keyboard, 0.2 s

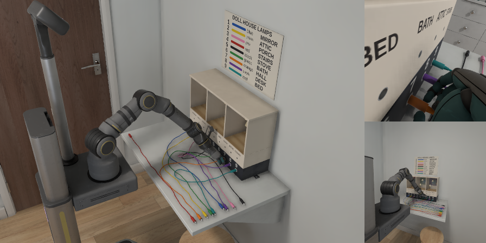R 193 1166 1459, 40 87 29, 48 7 -88, 8, tips 15 25 90, 15 54 91, 6 36 62. Base. Camera 1189, 0 54 84, 100 0 0

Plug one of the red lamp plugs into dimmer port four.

> a4 r8 s1 x1
